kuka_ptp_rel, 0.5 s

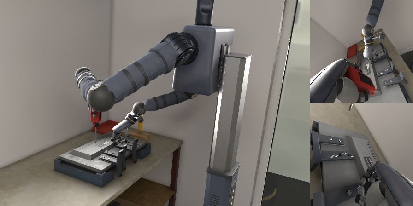R joints 24 24 -61 81 30 -38 6, 470 -47 96, 0 0 -100, 71 70 0, 0, tips 17 36 106, 19 55 108, 6 44 67, -10 41 60, -22 41 54. L joints 37 54 -49 109 84 -62 -37, 456 177 330, 0 -2 -100, -26 97 -2, 36, tips 15 -22 124, 20 -73 125, 5 -73 125, -12 -69 122, -28 -69 109. Torso joints 927. Base. Camera -423 1335 794, 43 -86 -27, -88 -47 7

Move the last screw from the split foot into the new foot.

R: PTP_REL {A1 -0.04, A2 -0.10, A3 -0.08, A4 -0.53, A5 0.10, A6 0.44, A7 -0.21}
R: GRIP(0.2)
L: GRIP(21.1)
